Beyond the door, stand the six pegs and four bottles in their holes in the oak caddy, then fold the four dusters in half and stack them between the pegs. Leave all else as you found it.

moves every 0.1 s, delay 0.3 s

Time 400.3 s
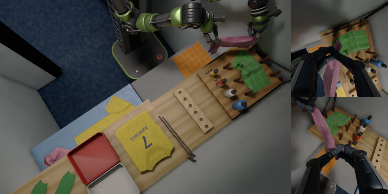C579 R577713360558574467468484407000t500490644i512501646m488502645e477722390 L623712363534593486512481403000t500492640i512479646m488482645e560721437

R511497498518505500500 L511497479501510500500
R511497498517506500500 L511497480501510500500
R512497499517505500500 L511497480501511499500
R512497499517505500500 L511497480501511499500
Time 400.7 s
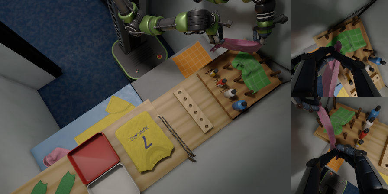C579 R582712359556580479462502407000t500490644i512501646m488502645e482720386 L627712355532593483500482402000t500492640i512479646m488482645e565717433

R512497499517505500500 L511497480501511499500
R512498498516506500500 L510497479501511499500
R513499498514506499500 L509498479501512498500
R514499498512506498500 L508499479501513497500
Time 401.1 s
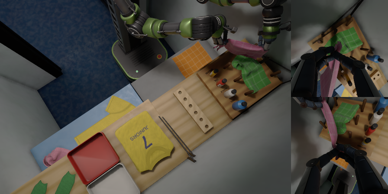C579 R586711359555583492457520412000t500490644i512501646m488502645e485717383 L631711348530593481488484402000t500492640i512479646m488482645e570713428

R515499498510507498500 L507500479501515495500
R515500498508507498500 L506500479502516495500
R516500497507508498500 L505501479502517494500
R516501497507508497500 L505500479502517494500
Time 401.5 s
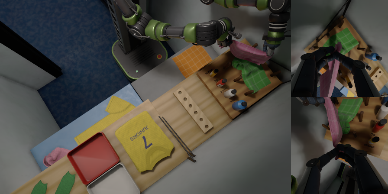C579 R591712358555583500451533419000t500490644i512501646m488502645e487715381 L634711341530593478473486405000t500492640i512479646m488482645e574709424

R517501497507508497500 L504501479502517494500
R517501498507508497500 L505500479502517494500
R517501498506507498500 L504501480502517494500
R517500498506507498500 L505501480502517494500
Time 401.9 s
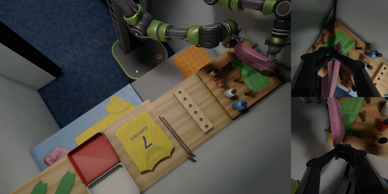C579 R597712357557582503445541427000t500490644i512501646m488502645e489714380 L637711334532591475455491411000t500492640i512479646m488482645e577705420

R517500497506507498500 L504501479502517494500
R517501497506508498500 L504501479502517494500
R517502495506508498500 L503501478503517494500
R518502494506507498500 L503502477503516494500
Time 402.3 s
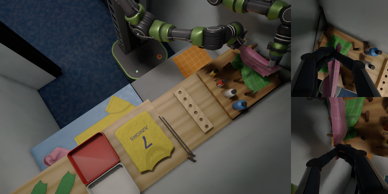C579 R604712356559581504440547435000t500490644i512502646m488502645e491713380 L639712327532590471438497422000t500492640i512479646m488482645e580700416

R519501492505506498500 L502502476503516494500
R519502492505506498500 L501502476502516494500
R516502493504505499500 L500502480502514494500
R512501495503504499500 L499501485501511496500
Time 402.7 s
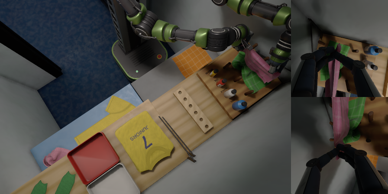C579 R610713354560580505436553444000t500490644i512502646m488502645e494711379 L640713320532589468424504435000t500492640i512479646m488482645e583693411

R507500498 L499500491501507497500
hold
L498499499
hold
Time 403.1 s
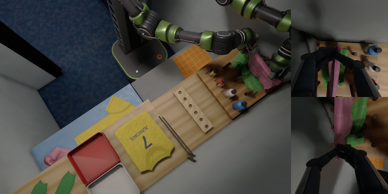C579 R616714352561579506433555450000t500490644i512502646m488502645e497708378 L641714314532588466416510446000t500492640i512479646m488482645e584687407

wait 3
R495499500500500500500 L497499499
R493499499 L496499498
R489500496 L493500497499500500500
R486500494 L491501496
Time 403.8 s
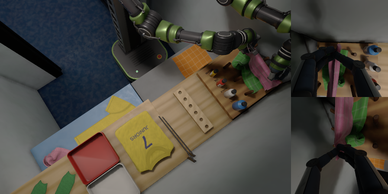C579 R616714352561579505433556450000t500490644i512502646m488502645e497708378 L641714313532588466416510447000t500492640i512479646m488482645e584687407

R484500493 L489501495
R484500492 L488501494499500501500
R484501492500499501500 L488501494
R484501492 L489502495498500501500
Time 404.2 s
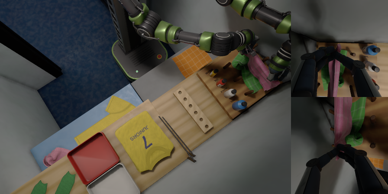C579 R614714350561579506433556451000t500490644i512502646m488502645e495709377 L639714312532588465416510447000t500492640i512479646m488482645e583687406

R484500492 L490502495
R484500493 L490502495
R484500493499500501500 L489501495
R484500492 L488501495499500500500
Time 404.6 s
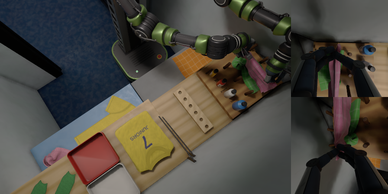C579 R609715347561579506433555451000t500490644i512502646m488502645e493711376 L636715310531588464415508447000t500492640i512479646m488482645e582688406

R484500492 L488501495
R484501493 L489502495
R487503494 L492504496499500501500
R490505496 L494507497
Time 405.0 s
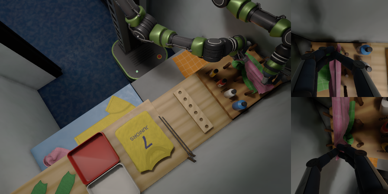C579 R605715344560580506432555451000t500490644i512502646m488502645e490712375 L633716308531588463415508447000t500492640i512479646m488482645e580689405

R495509499 L497510499
R498512502 L498513500499500500500
R500514504 L500515502
R501514505 L501516502
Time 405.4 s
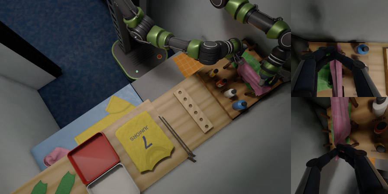C579 R601716341560580506432555451000t500490644i512502646m488502645e488713375 L630717306530588463415507447000t500492640i512479646m488482645e579690405

R503513506 L502515503500499499500
R505512507 L504513504
R507510508 L506511506501499499500
R509509509 L507509506501500499500
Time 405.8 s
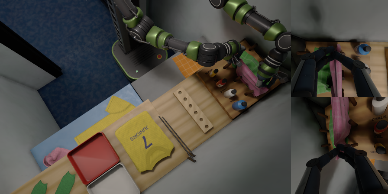C579 R602721342560580505432554451000t500490644i512502646m488502645e488714376 L630722306530587462415507448000t500492640i512479646m488482645e579691406

R510508510500500500500 L508509507502500498500
R510508510 L508509507
R510508510 L508509507502499498500
R509508510 L508508507
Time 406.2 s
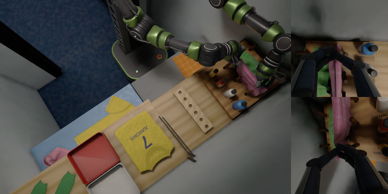C579 R605724344560580506432554451000t500490644i512502646m488502645e489713377 L632726308531588463415508447000t500492640i512479646m488482645e579692407

R508507509500500499500 L507507506
R506505507 L505505505501500499500
R503503505 L503503503
hold
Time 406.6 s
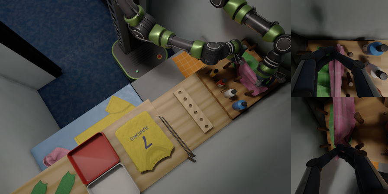C579 R608727346560580506432555451000t500490644i512502646m488502645e490713378 L635730310533588465416511447000t500492640i512479646m488482645e580692407

hold
hold
hold
R500501503 L500500502500499499500
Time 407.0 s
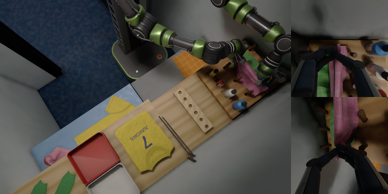C579 R610728347560580506432555451000t500490644i512502646m488502645e491713378 L637731311533588466416512448000t500492640i512479646m488482645e581691408

R502502505 L502502503
R505504507 L504505505501499499500
R507506508 L506507507501500498500
R509507509 L508508508502500498500
R510508509 L509508509502499498500
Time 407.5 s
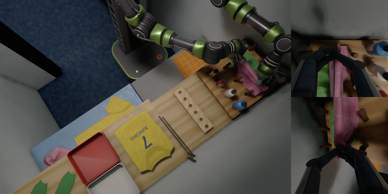C579 R611729348560580506432555452000t500490644i512502646m488502645e491712378 L637732311534588467416513447000t500492640i512479646m488482645e581692408

R510507510 L509508508502499498500
R510508510500501499500 L508508508502499498500
R510508510 L508509508502500498500
R509509509 L508509508502500498500
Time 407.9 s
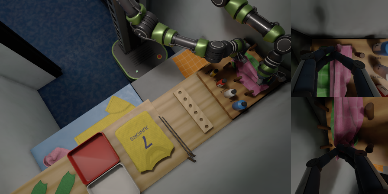C579 R615732351560580506432555451000t500490644i512502646m488502645e493711379 L641734314536588469417515447000t500492640i512479646m488482645e581692408

R509508509 L508508508502500498500
R509508509 L507508507
R509508509 L507508507502499498500
R509509509 L507508507
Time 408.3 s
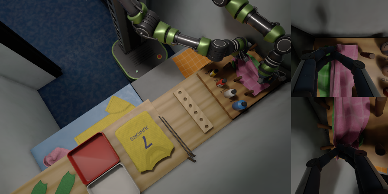C579 R618735353561579506432556452000t500490644i512502646m488502645e495711380 L644738316538588471417518447000t500492640i512479646m488482645e582692409

R509509509 L507508507502500498500
R509509508 L507508507
R508509508500501500500 L508508507502500498500
R508509508 L508508506
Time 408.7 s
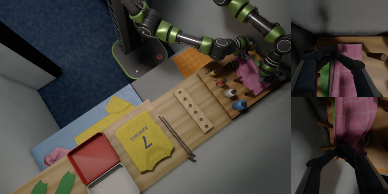C579 R622738356561579506432556452000t500490644i512502646m488502645e497709381 L647741318539588473418521447000t500492640i512479646m488482645e583691410

R508509508 L507508506
R508508508500500499500 L506507506501500499500
R507507507 L505506506501500499500
R505506506 L504505505501500499500
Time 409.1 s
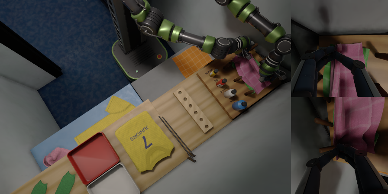C579 R626742358561579505432556453000t500490644i512502646m488502645e499708381 L650744320541588475418523448000t500492640i512479646m488482645e585691410

L502503503501500499500
L500501502
hold
hold
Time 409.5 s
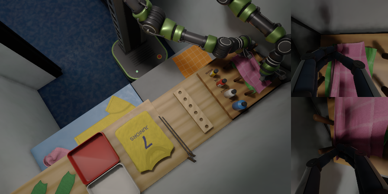C579 R628744360561579505432556453000t500490644i512502646m488502645e501707382 L652746322541588476418524448000t500492640i512479646m488482645e585690410

R498500501 L498499501
R499501501 L499500501
R499502501 L500502501
R500502501 L500503502
R499502501 L500503502
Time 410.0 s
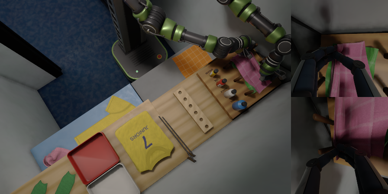C579 R628745360561579505432556453000t500490644i512502646m488502645e501706382 L652746322542588476418525448000t500492640i512479646m488482645e585690410

R499502501 L499502502
hold
hold
R498499500
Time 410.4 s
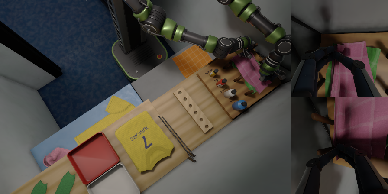C579 R629746360561579505432556453000t500490644i512502646m488502645e502706382 L653748322542588476418525448000t500492640i512479646m488482645e586690410

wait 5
R497498501 L497498501
hold
hold
hold
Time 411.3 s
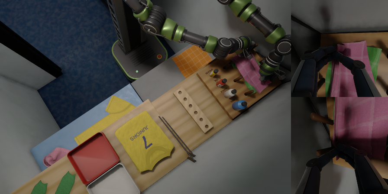C579 R629746360561579505432556453000t500490644i512502646m488502645e502706382 L653748322542588476418525448000t500492640i512479646m488482645e586690410

Ri500486492m500487493 Lt500491494
Rt500511494i500493495m500494496 Lt500500499i500511497m500508498
Rt500499499i500507499m500507500 Lt500517504i500504499m500502500
Rt500490501i500516500m500515501 Lt500528505i500500501m500497501
Rt500488502i500517501m500516501 Lt500526504i500496501
Rt500491502i500512501m500512501 Lt500516502i500496501
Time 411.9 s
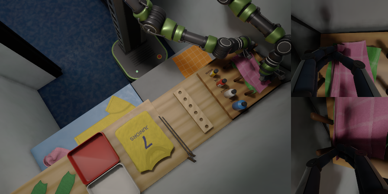C579 R629746360561579505432556453000t500491644i512503646m488503645e502706382 L652748322542588476418525448000t500494640i512481646m488483645e586690410

Ri500505501m500505501 Lt500506501m500498501
hold
hold
hold
